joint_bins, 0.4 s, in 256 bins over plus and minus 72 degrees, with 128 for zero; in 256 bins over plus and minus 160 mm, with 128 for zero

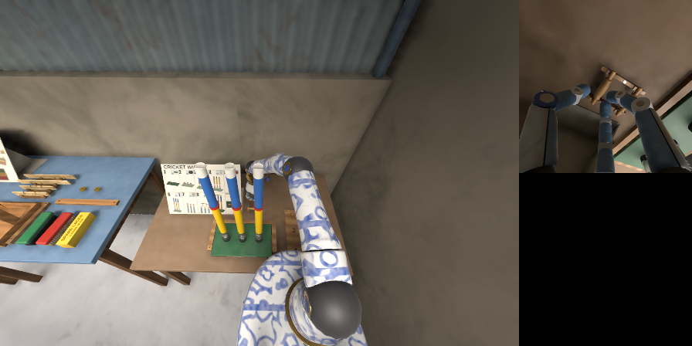R joints -4 76 31 68 -43 47 -137, 591 197 55, 0 -1 -100, -100 -3 0, 20, tips 0 -34 147, 9 5 147, -9 5 147. Torso joints 575. Base. Camera 19 153 917, 66 2 -75, 2 -100 0

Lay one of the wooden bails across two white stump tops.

126 133 126 126 127 124 131 36 128 128 128 128 128 128 128 128 128 128 128 128 128
